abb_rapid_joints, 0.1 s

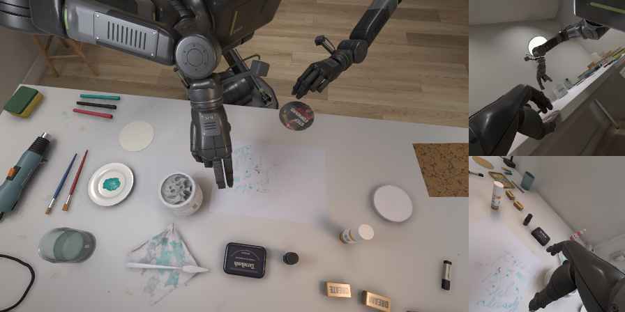R joints 13 127 20 126 -92 69 -97, 490 -342 884, 2 -1 -100, 86 -51 2, 96, tips 15 -12 123, 24 106 124, 6 106 125, -10 40 66, -21 39 59. L joints 96 55 -103 126 -143 -19 -149, 409 -14 768, 8 -81 -58, -6 57 -82, 21, tips 15 -29 125, 24 -64 126, 6 -64 125, -10 -40 66, -22 -39 59. Torso joints 82. Camera 689 -434 1381, -35 21 -91, 59 80 -4
T_ROB_R: MoveAbsJ [13.3,126.9,20.3,125.6,-92.4,68.5,-97.3], vmax, fine, tool0;
T_ROB_R: g_MoveTo 96.0;
T_ROB_R: Set_thumb [15.3,-12.4,123.0];
T_ROB_R: Set_index [23.5,105.7,124.3];
T_ROB_R: Set_middle [6.3,106.2,125.4];
T_ROB_R: Set_ring [-10.0,40.1,65.8];
T_ROB_R: Set_little [-21.4,38.8,59.2];
T_ROB_L: MoveAbsJ [96.5,55.2,-103.1,125.7,-143.2,-19.3,-148.9], vmax, fine, tool0;
T_ROB_L: g_MoveTo 20.7;
T_ROB_L: Set_thumb [15.0,-28.6,124.5];
T_ROB_L: Set_index [23.6,-64.4,125.9];
T_ROB_L: Set_middle [6.3,-64.4,125.5];
T_ROB_L: Set_ring [-10.4,-40.1,65.9];
T_ROB_L: Set_little [-21.5,-38.9,59.3];
Set_torso [81.7];

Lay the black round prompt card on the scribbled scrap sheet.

T_ROB_R: Set_thumb [15.5,-12.4,123.0];
T_ROB_R: Set_index [22.8,104.8,124.5];
T_ROB_R: Set_middle [6.5,105.8,125.2];
T_ROB_R: Set_ring [-10.1,40.1,65.4];
T_ROB_R: Set_little [-21.2,39.6,59.1];
T_ROB_L: MoveAbsJ [92.3,54.5,-101.1,123.8,-142.7,-22.6,-151.5], vmax, fine, tool0;
T_ROB_L: g_MoveTo 13.9;
T_ROB_L: Set_thumb [15.1,-31.9,123.9];
T_ROB_L: Set_index [23.6,-62.1,125.3];
T_ROB_L: Set_middle [6.3,-62.6,125.0];
T_ROB_L: Set_ring [-10.6,-40.2,66.2];
T_ROB_L: Set_little [-21.2,-38.9,59.5];
